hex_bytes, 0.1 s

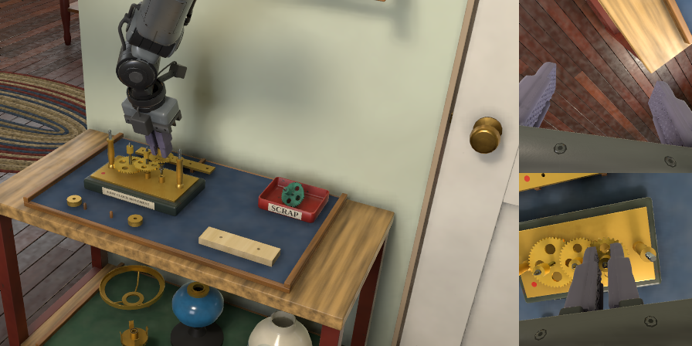R -153 605 1139, 14 94 31, 91 0 -40, 12. L -516 506 1271, 14 99 -7, 30 -11 -95, 94. Base. Camera 723, 3 50 87, 100 -6 0

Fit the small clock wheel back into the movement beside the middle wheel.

7F77FE81A800800800FFA800800800800800800000800800800
